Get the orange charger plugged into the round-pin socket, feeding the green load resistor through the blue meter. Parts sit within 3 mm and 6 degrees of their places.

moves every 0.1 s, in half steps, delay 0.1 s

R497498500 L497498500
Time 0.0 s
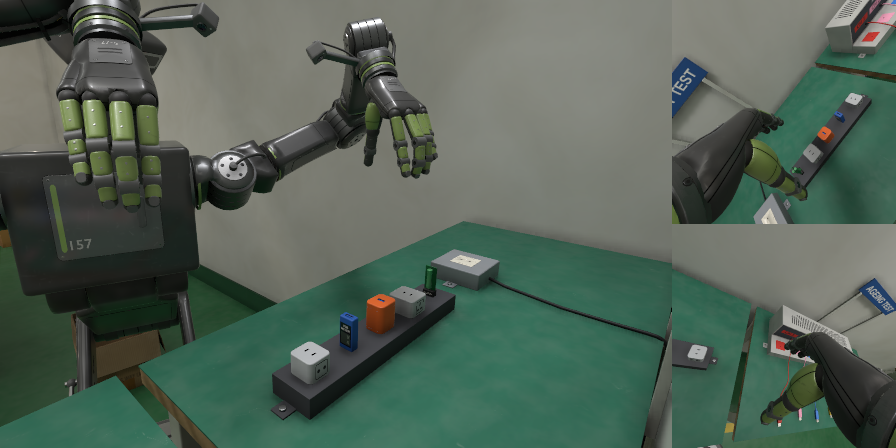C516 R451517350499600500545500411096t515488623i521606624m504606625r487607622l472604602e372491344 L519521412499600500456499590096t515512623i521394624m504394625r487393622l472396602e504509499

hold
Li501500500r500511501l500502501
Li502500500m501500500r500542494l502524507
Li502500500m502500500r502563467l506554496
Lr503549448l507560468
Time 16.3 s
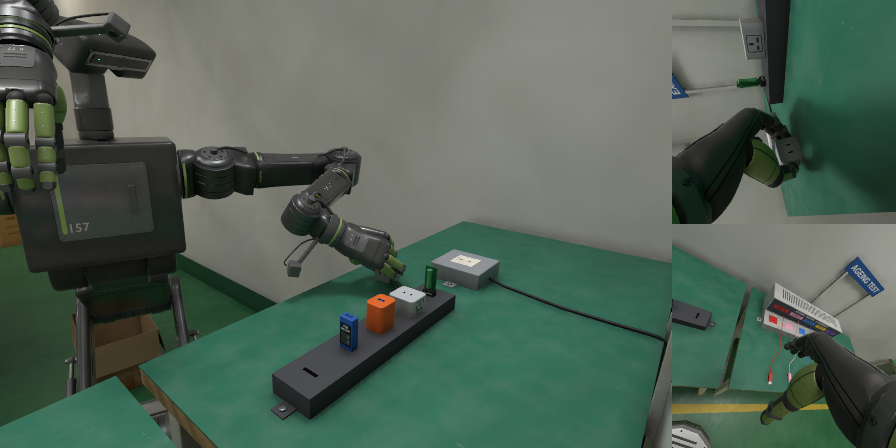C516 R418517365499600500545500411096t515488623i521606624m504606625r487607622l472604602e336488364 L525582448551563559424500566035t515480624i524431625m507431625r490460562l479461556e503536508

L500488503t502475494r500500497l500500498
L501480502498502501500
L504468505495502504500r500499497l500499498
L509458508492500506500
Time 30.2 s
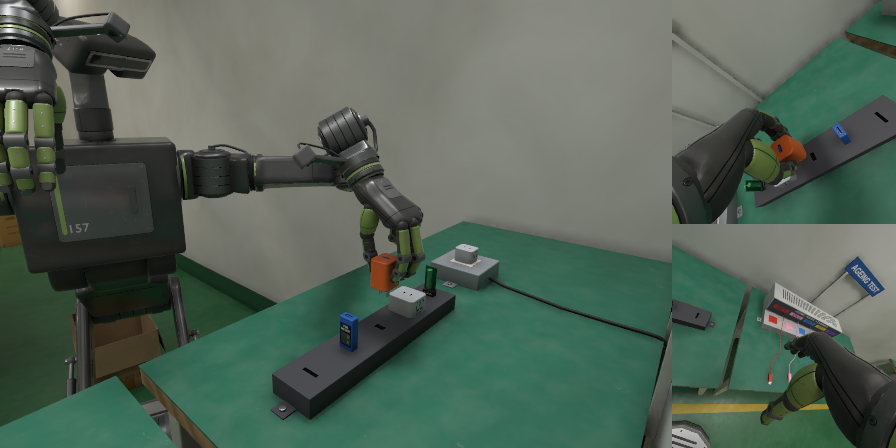C516 R418517364499600500545501411096t515488623i521606624m504606625r487607622l472604602e336488364 L520554394501600500427500568028t515476624i524433625m506434625r490459558l478459552e508532484

L567486585
L570500588r499498499
L568500586
L568500586
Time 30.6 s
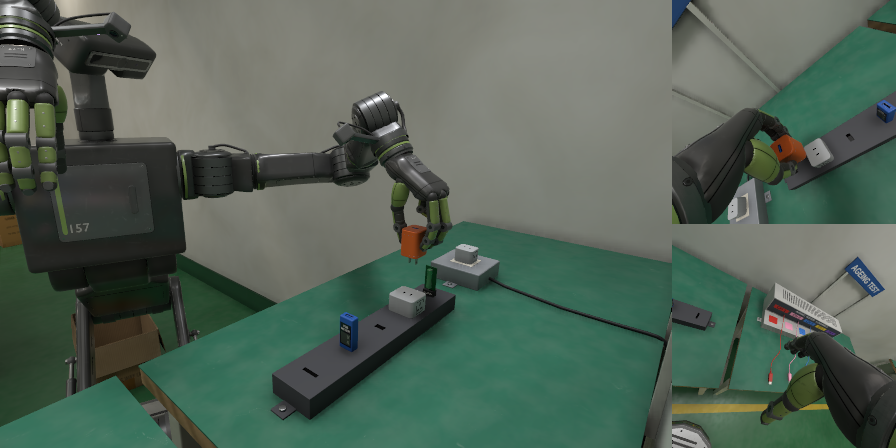C516 R418517365499600500545501411096t515488623i521606624m504606625r487607622l472604602e336488364 L535551412500600500427500568028t515476624i524433625m506434625r490457556l478458551e505533500

L568500586
L568500586
L568502586
L565504581
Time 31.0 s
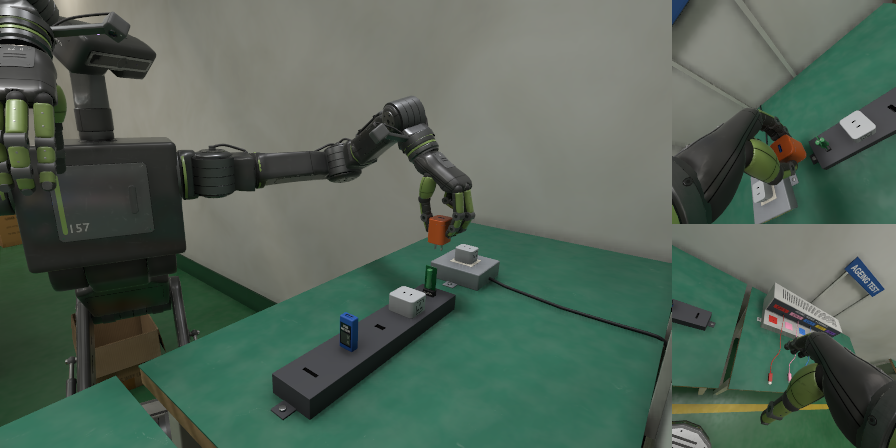C516 R418517365499600500545501411096t515488623i521606624m504606625r487607622l472604602e336488364 L549552429500600500427500568028t515476624i524433625m506434625r490457555l478458551e502533510

L561504577
L553504566
L545506556
L535506546
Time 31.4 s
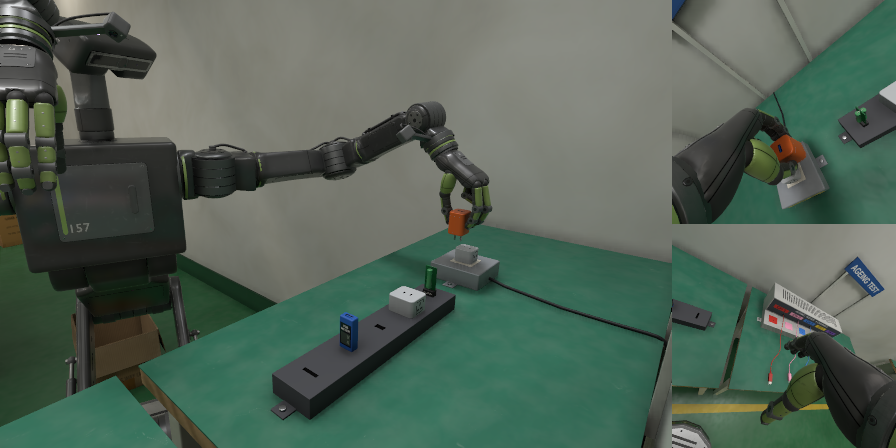C516 R418517365499600500545500411096t515488623i521606624m504606625r487607622l472604602e336488364 L563553446500600500427500568028t515476624i524433625m506434625r490457555l478458551e499532515

L525504533
L518502524
L509500516
hold
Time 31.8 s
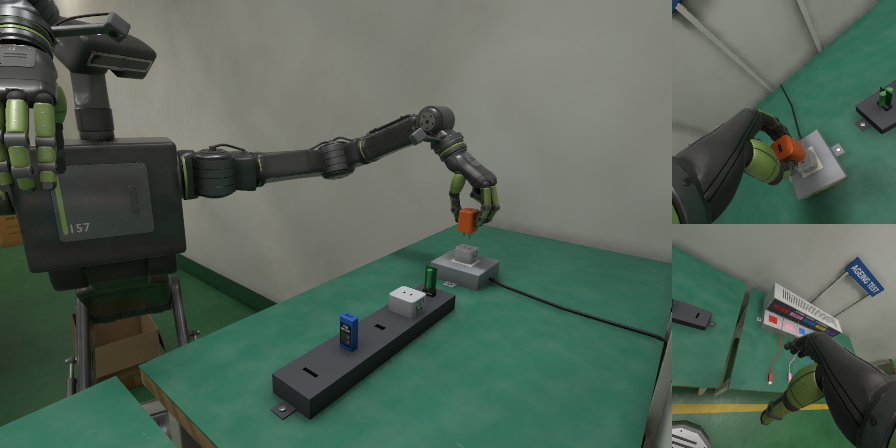C516 R418517365499600500545500411096t515488623i521606624m504606625r487607622l472604602e336488364 L570555454500600500427500568028t515476624i524433625m506434625r490457555l478458551e498532517

hold
L499498498
hold
hold
hold
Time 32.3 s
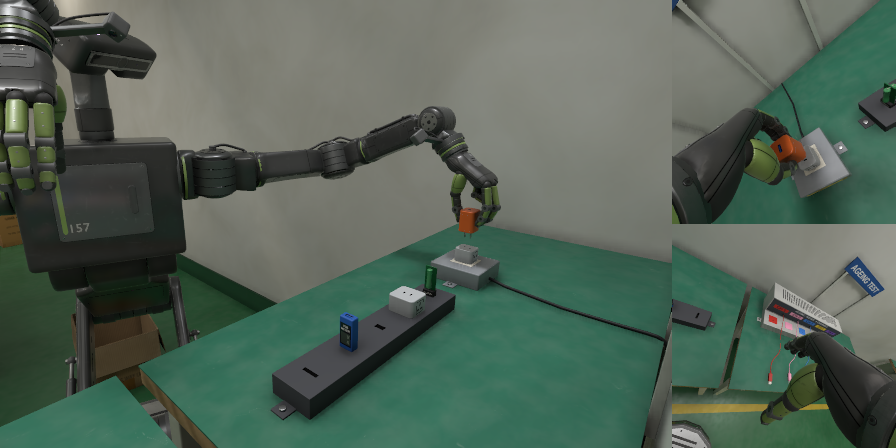C516 R418517365499600500545500411096t515488623i521606624m504606625r487607622l472604602e336488364 L570555455500600500427500568028t515476624i524433625m506434625r490457555l478458551e498532517

L497496500
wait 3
L500506500
L500516500500502500500
L500520500
L499516498500502500500
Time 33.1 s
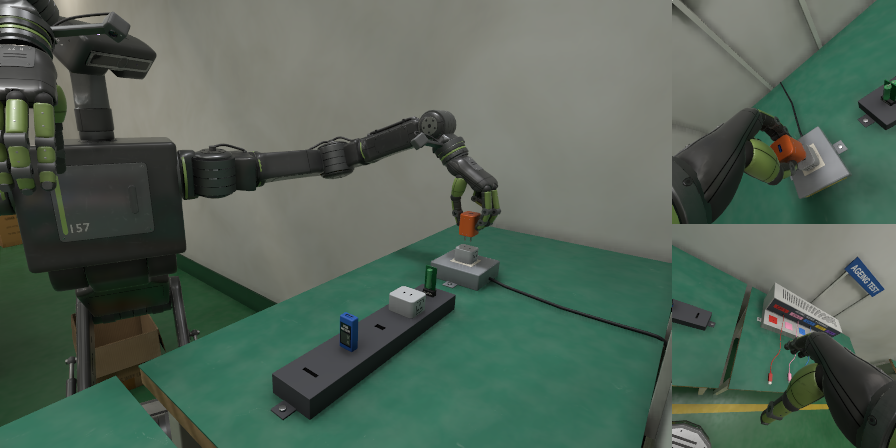C516 R418517365499600500545500411096t515488623i521606624m504606625r487607622l472604602e336488364 L571558455500600500427500569028t515476624i524433625m506434625r490457555l478458551e498532517

L497512500
L497510500
L497508500
L497508500
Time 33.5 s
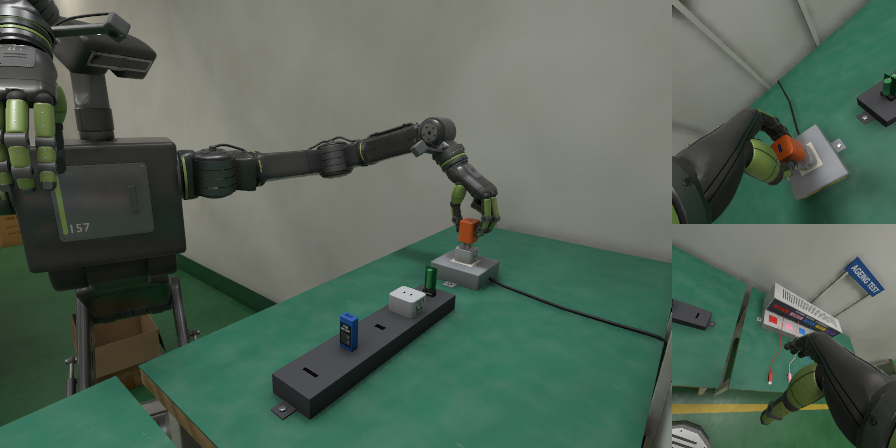C516 R418517365499600500545500411096t515488623i521606624m504606625r487607622l472604602e336488364 L571561455500600500428500569028t515476624i524433625m506434625r490457555l478458551e497532518

hold
hold
hold
L500506500t503467488i498515495m499517493r500500501l500500501
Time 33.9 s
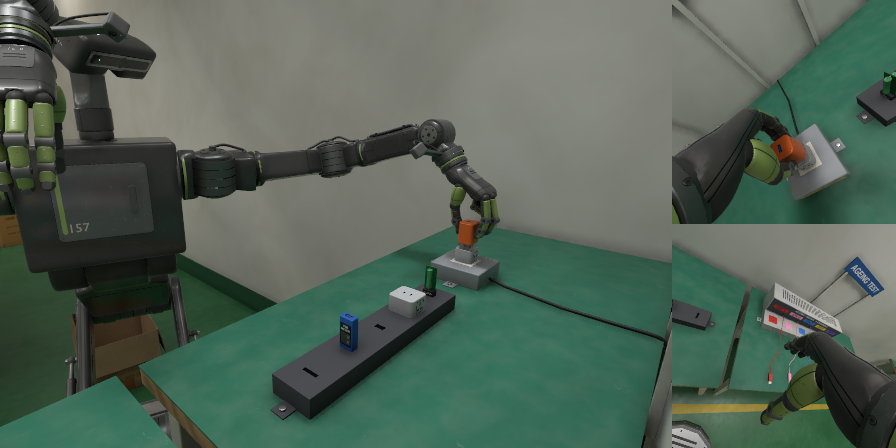C516 R418517365499600500545500411096t515488623i521606624m504606625r487607622l472604602e336488364 L570562455500600500428501569028t515476624i524433625m506434625r490457555l478458551e497532518

L500510500t504458482i497521493m499521490
L497516500t504457481m499522490
L497522500l501500500
L500524500i497522492r500500499
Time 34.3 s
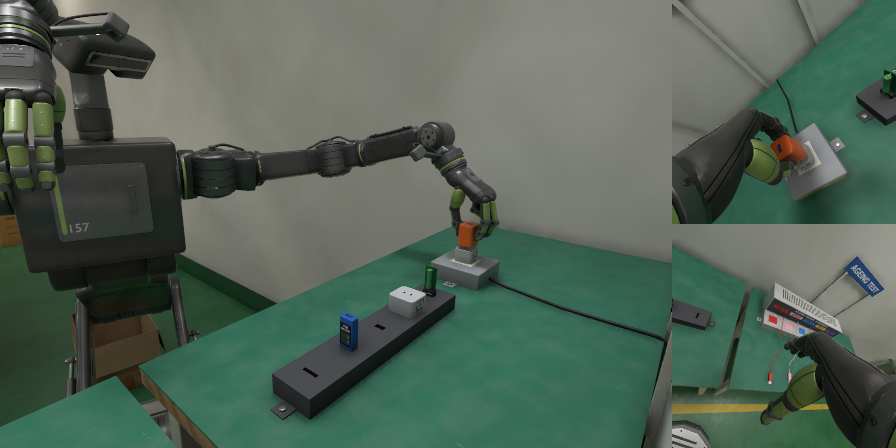C516 R418517365499600500545500411096t515488623i521606624m504606625r487607622l472604602e336488364 L570563455501600499428501569026t515475624i524434625m505434625r490457556l478458551e497532519

L498530501
L498534501
L500538500
Lt506457480i498521492m500522490
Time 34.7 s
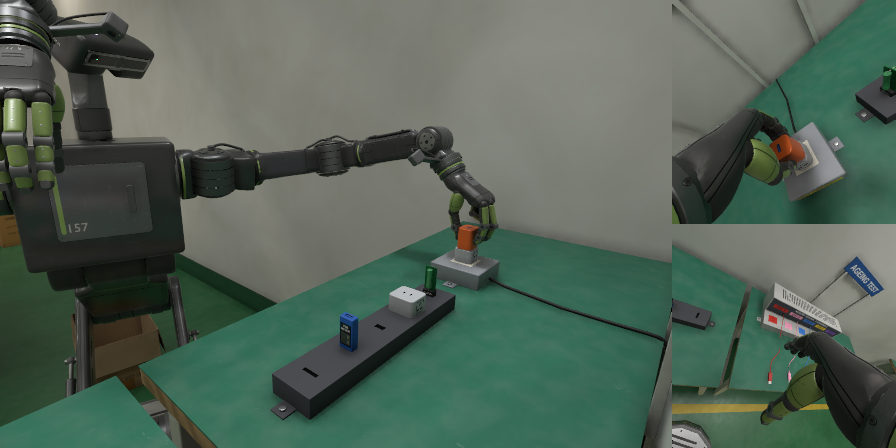C516 R417517365499600500545500411096t515488623i521606624m504606625r487607622l472604602e336488364 L570565455501600498428502569026t514475624i523434625m505434625r490457556l478458551e496532520

hold
hold
L500516500
L500504500
L500498500
